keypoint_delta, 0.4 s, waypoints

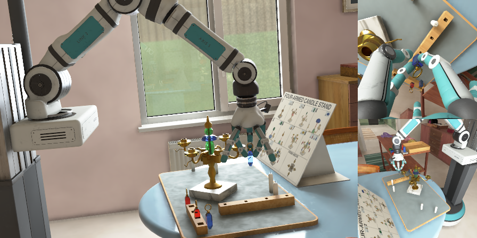R 188 355 1336, 1 100 9, -21 9 -97, 158, tips 0 -26 146, 14 -4 150, 69 95 129, -69 95 129, -13 -3 149. Base. Camera 543, -2 17 99, 100 9 0

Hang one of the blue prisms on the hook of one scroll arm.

R533477581528499487480500511t500500500i489501495m499499501r500499500l510502495 B500500500
